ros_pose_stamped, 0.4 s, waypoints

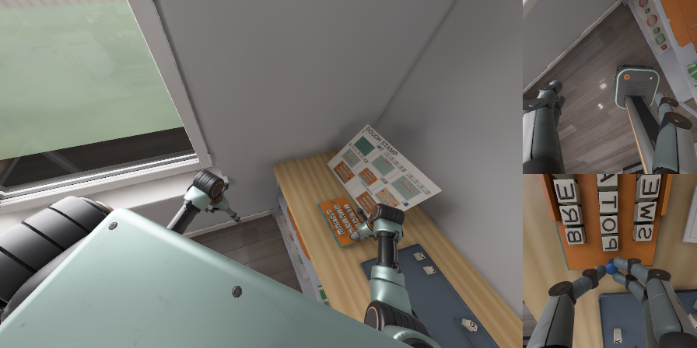R 489 -277 59, 1 -4 -100, 64 -76 3, 8, tips 0 -13 145, 12 14 146, -12 11 146. L 322 290 154, 0 0 -100, 0 -100 0, 126, tips 0 75 145, 12 -74 147, -12 -74 147. Base. Camera 120 28 844, 54 23 -81, 39 -92 0
right_pose: {position: {x: 0.4894, y: -0.2767, z: 0.0592}, orientation: {x: 0.939, y: 0.343, z: -0.003, w: 0.019}}
right_gripper: {position: 0.0084}
right_thumb: {thumb_x: 0.0000, thumb_y: -0.0132, thumb_z: 0.1450}
right_index: {index_x: 0.0115, index_y: 0.0136, index_z: 0.1462}
right_middle: {middle_x: -0.0115, middle_y: 0.0110, middle_z: 0.1458}
left_pose: {position: {x: 0.3216, y: 0.2903, z: 0.1540}, orientation: {x: 1.000, y: 0.000, z: -0.001, w: 0.000}}
left_gripper: {position: 0.1261}
left_thumb: {thumb_x: 0.0000, thumb_y: 0.0751, thumb_z: 0.1454}
left_index: {index_x: 0.0115, index_y: -0.0741, index_z: 0.1465}
left_middle: {middle_x: -0.0115, middle_y: -0.0741, middle_z: 0.1465}
base: {forward: 0.0000, left: 0.0000, turn_left: 0.000}

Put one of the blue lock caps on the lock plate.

right_pose: {position: {x: 0.4888, y: -0.2765, z: 0.0441}, orientation: {x: 0.939, y: 0.343, z: -0.007, w: 0.028}}
right_gripper: {position: 0.0000}
right_thumb: {thumb_x: 0.0000, thumb_y: -0.0083, thumb_z: 0.1430}
right_index: {index_x: 0.0115, index_y: 0.0076, index_z: 0.1442}
right_middle: {middle_x: -0.0115, middle_y: 0.0092, middle_z: 0.1457}
left_pose: {position: {x: 0.3219, y: 0.2906, z: 0.1538}, orientation: {x: 1.000, y: 0.000, z: -0.001, w: 0.001}}
base: {forward: 0.0001, left: 0.0000, turn_left: 0.000}
